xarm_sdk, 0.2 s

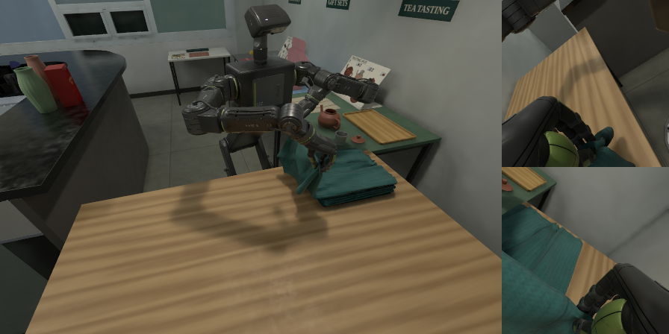R 547 -60 1017, 3 7 -100, 33 94 7, 2, tips 14 33 125, 20 51 126, 4 51 126, -13 47 122, -28 49 110. L 327 -9 1018, 1 0 -100, 7 100 0, 1, tips 14 -39 124, 21 -56 125, 3 -54 126, -13 -49 122, -28 -50 109. Base. Camera 979 -520 1488, -70 33 -63, 45 89 -3
right.set_servo_cartesian([546.7, -60.0, 1017.4, 175.8, 0.1, 160.7])
right.set_gripper_position(22)
right.move_thumb(13.6, 33.4, 124.6)
right.move_index(20.2, 50.6, 125.7)
right.move_middle(4.1, 51.1, 126.1)
right.move_ring(-12.5, 47.1, 121.7)
right.move_little(-27.8, 49.0, 109.5)
left.set_servo_cartesian([326.8, -9.2, 1017.9, 179.9, 0.4, 176.0])
left.set_gripper_position(7)
left.move_thumb(14.4, -39.0, 123.9)
left.move_index(21.0, -55.5, 125.2)
left.move_middle(3.2, -54.0, 126.4)
left.move_ring(-12.9, -48.8, 121.6)
left.move_little(-27.6, -50.1, 108.8)
base.move(0.0, 0.0, 0.0)

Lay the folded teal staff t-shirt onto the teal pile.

right.set_servo_cartesian([551.3, -39.2, 1022.4, 174.7, 0.0, 160.2])
right.set_gripper_position(0)
right.move_thumb(17.7, 62.5, 112.8)
right.move_index(19.3, 33.5, 117.9)
right.move_middle(4.2, 42.2, 121.4)
right.move_ring(-12.5, 47.4, 121.6)
right.move_little(-27.7, 49.0, 109.5)
left.set_servo_cartesian([330.6, 11.9, 1022.1, 179.5, 0.5, 176.4])
left.set_gripper_position(0)
left.move_thumb(17.6, -63.0, 113.1)
left.move_index(19.7, -43.6, 120.4)
left.move_middle(5.0, -44.6, 122.1)
left.move_ring(-12.7, -49.1, 121.2)
left.move_little(-27.6, -50.0, 108.8)
base.move(-0.1, 0.1, 0.0)
